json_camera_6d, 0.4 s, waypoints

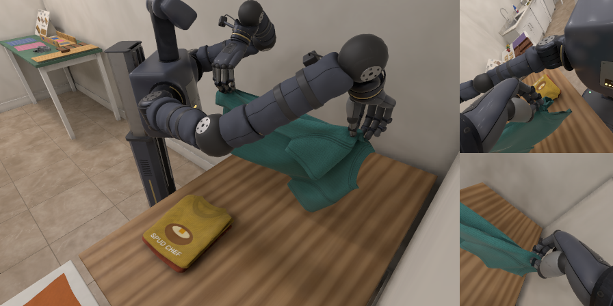R 283 -46 622, 5 81 59, 70 -44 56, 0, tips 18 45 121, 23 60 126, 5 59 125, -12 54 122, -28 55 109. L -14 -208 868, 5 81 59, 70 -45 56, 0, tips 14 -53 119, 25 -56 125, 4 -60 126, -13 -53 122, -28 -53 109. Base. Camera 1509, -5 -81 -59
{"right": {"position": [0.283, -0.046, 0.622], "rotation": [-0.711, -0.388, 0.587, 0.702, -0.445, 0.556], "gripper": 0.000, "thumb": [0.018, 0.045, 0.121], "index": [0.023, 0.060, 0.126], "middle": [0.005, 0.059, 0.125], "ring": [-0.012, 0.054, 0.122], "little": [-0.028, 0.055, 0.109]}, "left": {"position": [-0.014, -0.208, 0.868], "rotation": [-0.711, -0.385, 0.589, 0.702, -0.446, 0.555], "gripper": 0.000, "thumb": [0.014, -0.053, 0.119], "index": [0.025, -0.056, 0.125], "middle": [0.004, -0.060, 0.126], "ring": [-0.013, -0.053, 0.122], "little": [-0.028, -0.053, 0.109]}, "base": [0.000, 0.000, 0.000]}

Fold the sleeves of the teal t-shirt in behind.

{"right": {"position": [0.289, -0.041, 0.634], "rotation": [-0.711, -0.383, 0.589, 0.702, -0.438, 0.562], "gripper": 0.000, "thumb": [0.020, 0.074, 0.103], "index": [0.019, 0.037, 0.115], "middle": [0.004, 0.048, 0.120], "ring": [-0.012, 0.054, 0.122], "little": [-0.028, 0.055, 0.109]}, "left": {"position": [-0.009, -0.203, 0.881], "rotation": [-0.711, -0.385, 0.588, 0.702, -0.447, 0.555], "gripper": 0.000, "thumb": [0.020, -0.078, 0.103], "index": [0.019, -0.036, 0.115], "middle": [0.004, -0.047, 0.120], "ring": [-0.013, -0.052, 0.121], "little": [-0.028, -0.054, 0.109]}, "base": [0.000, 0.000, 0.001]}
